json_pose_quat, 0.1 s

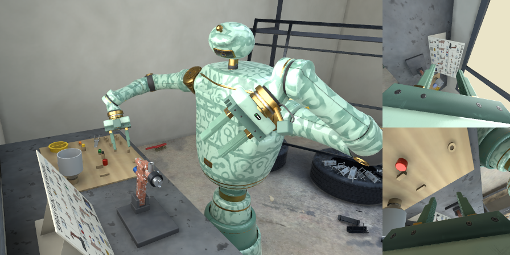R 410 -292 127, 2 51 -86, -95 29 15, 50. L 438 402 435, 62 -35 -70, 69 -18 70, 52. Base. Camera 805 868 708, -51 -78 -37, -85 53 4
{"right": {"position": [0.410, -0.292, 0.127], "rotation": [0.160, -0.560, 0.786, 0.208], "gripper": 0.050}, "left": {"position": [0.438, 0.402, 0.435], "rotation": [0.349, 0.751, 0.538, 0.161], "gripper": 0.052}, "base": [0.000, 0.000, 0.000]}

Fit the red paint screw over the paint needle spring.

{"right": {"position": [0.428, -0.330, 0.109], "rotation": [0.113, -0.578, 0.795, 0.141]}, "left": {"position": [0.439, 0.402, 0.435], "rotation": [0.348, 0.751, 0.538, 0.161]}, "base": [0.000, 0.000, -0.001]}
